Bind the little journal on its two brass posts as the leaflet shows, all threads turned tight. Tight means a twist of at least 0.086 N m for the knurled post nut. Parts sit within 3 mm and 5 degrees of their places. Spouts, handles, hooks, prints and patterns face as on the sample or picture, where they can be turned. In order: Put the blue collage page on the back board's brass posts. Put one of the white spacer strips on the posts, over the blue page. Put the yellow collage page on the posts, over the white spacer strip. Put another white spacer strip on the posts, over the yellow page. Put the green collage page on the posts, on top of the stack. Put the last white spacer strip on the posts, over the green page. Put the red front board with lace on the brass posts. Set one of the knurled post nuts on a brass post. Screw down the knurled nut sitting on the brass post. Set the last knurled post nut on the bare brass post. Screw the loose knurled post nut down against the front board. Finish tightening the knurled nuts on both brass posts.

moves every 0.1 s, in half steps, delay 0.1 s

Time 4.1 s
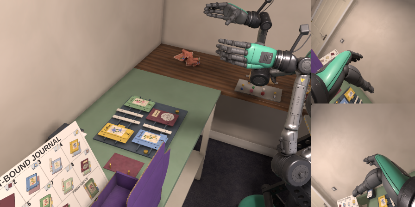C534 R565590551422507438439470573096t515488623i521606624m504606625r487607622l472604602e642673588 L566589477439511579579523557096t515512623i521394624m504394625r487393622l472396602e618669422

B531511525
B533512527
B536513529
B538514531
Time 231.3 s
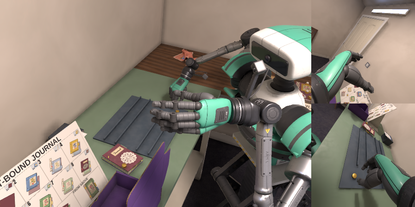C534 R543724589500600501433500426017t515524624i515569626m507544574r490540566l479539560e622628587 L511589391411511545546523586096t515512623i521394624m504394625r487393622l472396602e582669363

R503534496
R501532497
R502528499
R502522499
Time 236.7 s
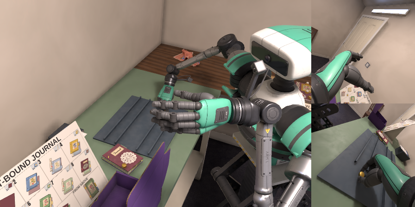C534 R530736588500600500470500405007t515530624i516560626m507544569r490540561l479540555e597639592 L511589391411511545546523586096t515512623i521394624m504394625r487393622l472396602e582669363

R500480500
R497464495503498501500
R494450488505498504500
R484438470509498513500
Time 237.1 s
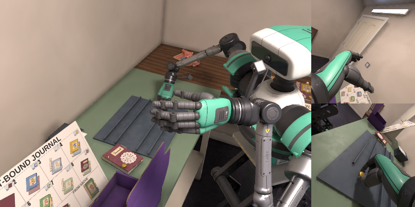C534 R529732588500600500471500404007t515530624i516560626m507544567r490541560l479541554e599638592 L511589391411511545546523586096t515512623i521394624m504394625r487393622l472396602e582669363

R472430449511496521500
R461426430517494527500
R454426420519492533500
R449430414519490533500
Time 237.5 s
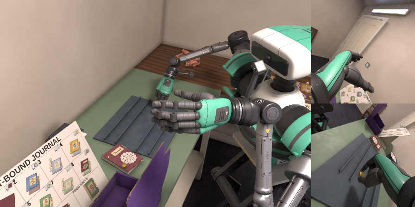C534 R522717576483598511473506404007t515530624i516560626m507544567r490541560l479541554e608633591 L511589391411511544546523586096t515512623i521394624m504394625r487393622l472396602e582669363

R446438413516490530500t501507498i501494498
R443458408507490523500t501506499i500495499r499501499l500500499
R437474404501488515500t501507498i501494498
R431488403496486509500t501505499i501495499
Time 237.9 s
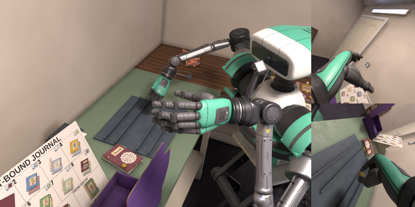C534 R511706561465592518478510403007t515530624i516560626m507544567r490541559l479541554e608630591 L511589391411511544546523586096t515512623i521394624m504394625r487393622l472396602e582669363

R430496399491486505500
R430500399490486503500i501494498
R431500398492486502500t501507498i501493498
R431498401492486502500t501508498i501492498m500500499r500500499
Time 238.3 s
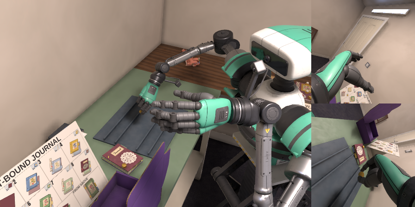C534 R495705537460591509489505401007t516530624i516560626m507544567r490542559l479541553e589634592 L511589391411511544546523586096t515512623i521394624m504394625r487393622l472396602e582669363

R431500401492488502500t501510497i501491497m500501498r500501498l500501499
R434508408494488497500t501510497i501489496m500500497l500501498
R440518414494490489500t501511497m500501497r500501498
R444530423496492479500
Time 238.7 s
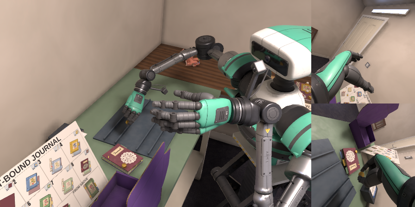C534 R482705519460592501497500400006t516531624i516559625m507545565r490543557l478542552e567640587 L511589391411511544546523586096t515512623i521394624m504394625r487393622l472396602e582669363

R448540430500494473500e403526435
R450544434502496470500
R451542435502496470500
R453544436502494470500
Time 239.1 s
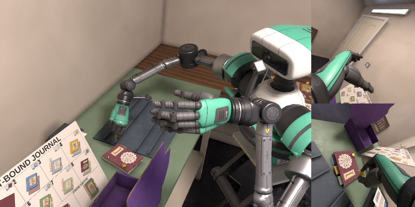C534 R471715502480598499502500400007t516531624i516559625m507545563r490543556l478542551e547646573 L511589391411511544546523586096t515512623i521394624m504394625r487393622l472396602e582669363

R456542442501496472500
R468530456502498481500
R479518473501498488500
R492508488
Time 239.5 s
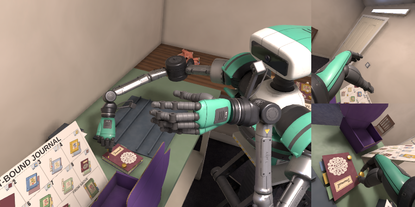C534 R464722491498600500505500400007t516531624i516559625m507545563r490543556l478542551e532653554 L511589391411511544546523586096t515512623i521394624m504394625r487393622l472396602e582669363

Rt500508498i501493498
Rt500505499i501496499m500499501
Rm500499502r500499501l501499501
Rm500499503r500499502l501499502
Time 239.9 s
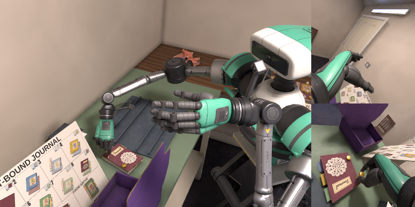C534 R463723490499600500505500400007t515530624i516560626m507545563r490543556l478542551e531654550 L511589391411511545546523586096t515512623i521394624m504394625r487393622l472396602e582669363

hold
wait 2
R498500501
R498502501
R498506501
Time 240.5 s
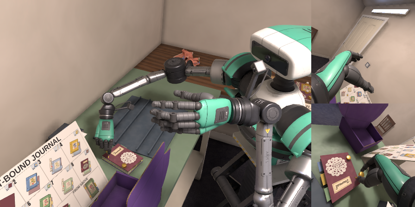C534 R463723490499600500505500400007t515530624i516560626m507544566r490542558l479541553e531654550 L511589391411511545546523586096t515512623i521394624m504394625r487393622l472396602e582669363

R499508503
R499510503501500497500
R499510503
R499508503
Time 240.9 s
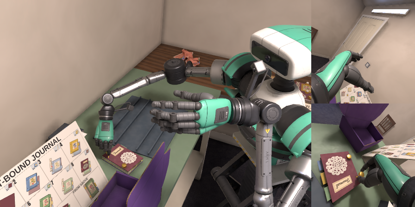C534 R463725491500600500505500400007t515530624i516560626m507544566r490542558l479541553e530655549 L511589391411511545546523586096t515512623i521394624m504394625r487393622l472396602e582669363

R499508503
R498510501
R500510500
R500508500
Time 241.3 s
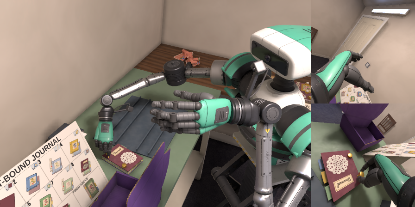C534 R462727491501600500505500400007t515530624i516560626m507544566r490542558l479541553e530656548 L511589391411511545546523586096t515512623i521394624m504394625r487393622l472396602e582669363

R499508503
R501508502
R500506500
R500506500
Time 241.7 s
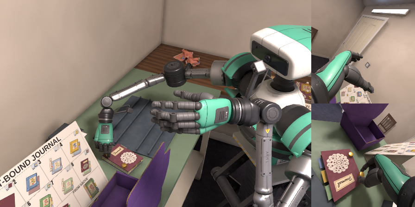C534 R462729491501600501505500400007t515530624i516560626m507544566r490542558l479541553e530657547 L511589391411511545546523586096t515512623i521394624m504394625r487393622l472396602e582669363

R500506500
R502506499
R500504500
R500504500
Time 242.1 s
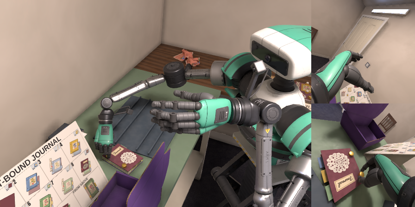C534 R462730491501600500505500400007t515530624i516560626m507544566r490542558l479541553e530657547 L511589391411511545546523586096t515512623i521394624m504394625r487393622l472396602e582669363

hold
hold
hold
R500500500500506500500
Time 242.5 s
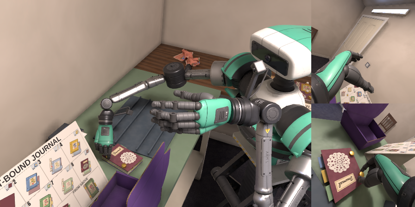C534 R462731491501600500505500400007t515530624i516560626m507544566r490542558l479541553e530658546 L511589391411511545546523586096t515512623i521394624m504394625r487393622l472396602e582669363

R500500500500510500500
R501500502500520500500e507490523
R501500502498534501500
R499500503500554500500
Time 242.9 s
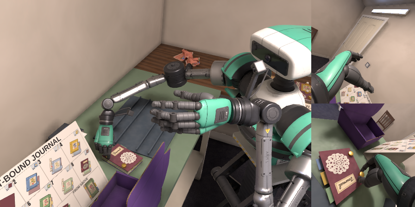C534 R462731491501600500498500400007t515530624i516560626m507544566r490542558l479541553e531657549 L511589391411511545546523586096t515512623i521394624m504394625r487393622l472396602e582669363

R499500503500568500500
R500500500500570500500t502506498m500500501r500500501l500500501e517468541
R501500497498568501500
R500500496500566500500t502507498i500494498
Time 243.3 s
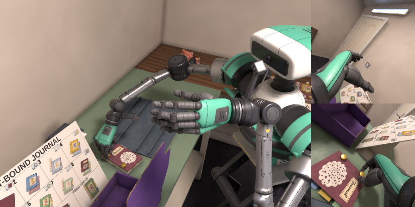C534 R462732491500600501456501410006t515531624i516560626m507544566r490542559l479541553e535652558 L511589391411511545546523586096t515512623i521394624m504394625r487393622l472396602e582669363

R500500496500562500500t502508498i500492498m500500499r500500499l500500499
R498500496500558500500t502509498i501491497m500501498r500501498l500501498e502492504
R498500496498550501500t502510497i501490497m500500497
R496500497498540501500t503511497i502490497m500501498r500501498l500501498
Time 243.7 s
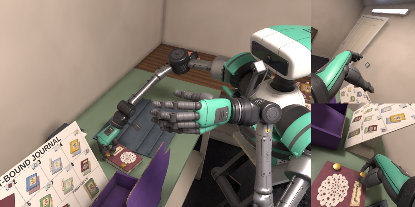C534 R462732491500600500422500437006t515531624i516560625m507544566r490542558l478541553e535647560 L511589391411511545546523586096t515512623i521394624m504394625r487393622l472396602e582669363

R496498500500524500500t502511497
R497498499t501507498i501494498m500500499
Rt500504499i500497499m499500500l501499501
Rm499499502r500499501
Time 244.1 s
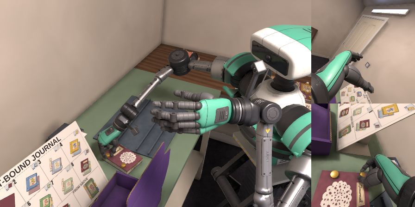C534 R461731491500600500412499453005t516532624i516558625m507545564r490543557l478542551e535648560 L511589391411511545546523586096t515512623i521394624m504394625r487393622l472396602e582669363

R500500500500502500500r500499502l501499502
R497500504500508500500m500499502
R498500505500514500500
R498500505500526500500
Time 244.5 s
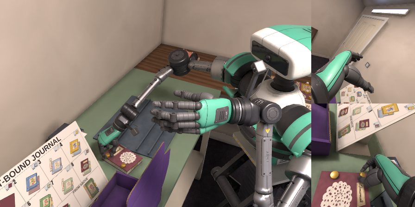C534 R461731491500600500411499455005t516531624i516559625m506544565r490542558l479541553e535649560 L511589391411511545546523586096t515512623i521394624m504394625r487393622l472396602e582669363

R500500504500538500500
R502502504502558499500
R502502504501572497500
R504502503499580498500e480512461
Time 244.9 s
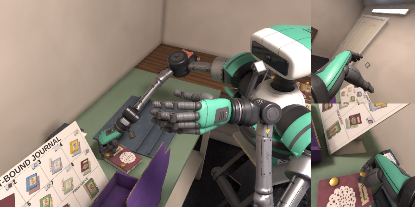C534 R461731491500600500402500481005t516532624i516560626m506544566r490542559l479541553e535651559 L511589391411511544546523586096t515512623i521394624m504394625r487393622l472396602e582669363

R501500502500582500500i501493498
R499500503500582500500t500506499i501492498
R499502503502578499500t500503499i501495498
R500500504502564499500t500505499i501494498e480510448
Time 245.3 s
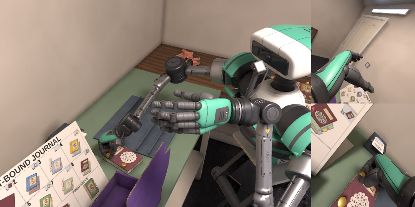C534 R461732491500600499407500538005t516532624i516560626m506544566r490542559l479541553e530654549 L511589391411511544546523586096t515512623i521394624m504394625r487393622l472396602e582669363

R500500504502546499500t500506498i501493498m500501499
R500500504500524500500t500505499i500495499r500500499l500500499
hold
Rt500506499i500494499
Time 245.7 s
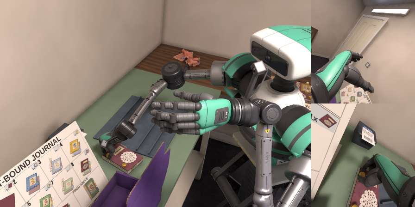C534 R460732492500600500426500567006t516531624i516559625m506545565r490542558l479541553e527656541 L511589391411511544546523586096t515512623i521394624m504394625r487393622l472396602e582669363

R501500502t500508498i501493498
R500500500500500500500t500509497i501492497m500500499r499501499l500501499
hold
Rm500500498r500501498
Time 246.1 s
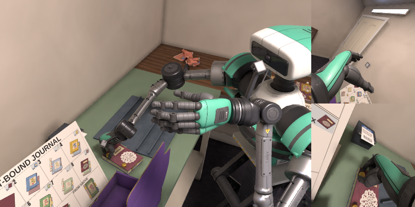C534 R460732492500600500426500568005t516532624i516559625m506545565r490542558l478541552e527656541 L511589391411511545546523586096t515512623i521394624m504394625r487393622l472396602e582669363

R501498502t500508498
R500498500500500500500
hold
hold
hold
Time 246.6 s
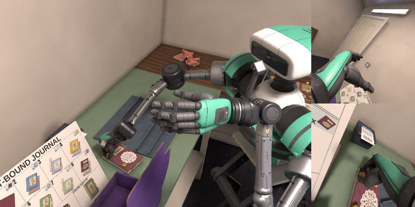C534 R460732492500600500427500568005t516532624i516559625m506545563r490543556l478542551e527656541 L511589391411511545546523586096t515512623i521394624m504394625r487393622l472396602e582669363

R502498504500498500500i501493498
R502498504500496500500t500503499i500497499
R502492504500492500500t500499500i500501500
R504486503500488500500
R504486500500474500500t500499500i500502500
